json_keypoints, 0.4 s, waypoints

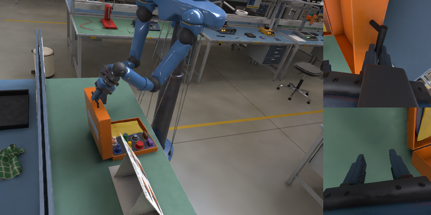R 461 -82 928, 12 18 -98, 31 93 21, 50. L 678 163 1165, 42 -29 -86, 84 -22 49, 12. Base. Camera 1311 1186 1978, -63 -54 -56, -73 66 18
{"right": {"points": [447.2, -103.5, 1044.9, 450.5, -114.8, 920.4, 472.0, -49.4, 934.9]}, "left": {"points": [628.1, 198.4, 1267.7, 691.8, 159.7, 1172.3, 665.0, 166.9, 1156.8]}, "base": [0.0, 0.0, 0.000]}

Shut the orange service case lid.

{"right": {"points": [446.6, -103.6, 1045.2, 450.0, -114.9, 920.7, 471.5, -49.5, 935.2]}, "left": {"points": [598.9, 206.7, 1273.1, 662.4, 168.1, 1177.7, 638.0, 174.6, 1163.2]}, "base": [-0.1, -0.1, 0.000]}
